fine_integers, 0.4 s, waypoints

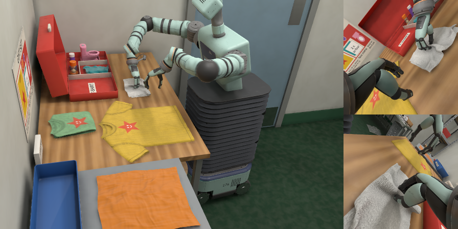R 528 -89 793, 0 0 -100, 11 99 0, 2, tips 14 35 102, 18 49 104, 4 51 105. L 484 76 871, -1 0 -100, -96 29 0, 45, tips 12 -11 104, 18 -68 105, 3 -68 105. Base. Camera 985 1469 1671, -34 -77 -55, -93 36 7
52849,-8900,79259,-1698,-31369,-24,236,1367,3461,10221,1760,4852,10428,355,5062,10451,48430,7619,87137,18643,-25218,-22,4495,1214,-1051,10437,1785,-6788,10545,325,-6823,10535,0,0,0

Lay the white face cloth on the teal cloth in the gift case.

52863,-8949,79443,-1682,-31366,5,0,1367,4164,10020,1700,4230,10222,349,4692,10325,48503,7563,87085,18643,-25218,-36,4443,1237,-1195,10437,1782,-6809,10546,327,-6839,10536,31,-22,-4
